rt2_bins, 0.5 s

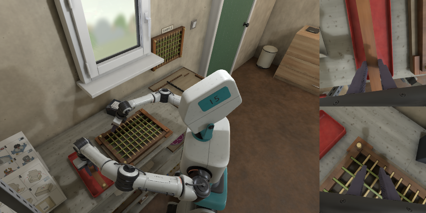R 636 -114 118, 40 -1 -92, -2 -100 0, 34. L 620 208 111, 0 0 -100, -50 -87 -1, 29. Base. Camera 136 623 1147, 17 -70 -69, -96 -26 2

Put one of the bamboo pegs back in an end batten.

0 189 166 124 127 104 156 187 128 128 128 128 128 128 254 128 128 128
